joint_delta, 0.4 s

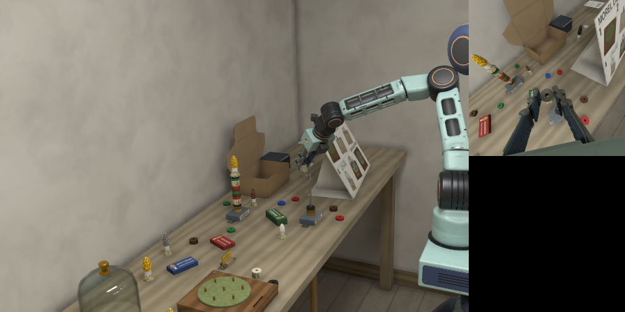R joints 77 46 83 109 -90 54 -104, 594 -244 230, 53 -35 -77, -56 -83 -1, 31. Torso joints 313. Base. Camera -139 1496 891, 48 -82 -31, -87 -49 -7

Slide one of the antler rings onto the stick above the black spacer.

R518493503501508498489489
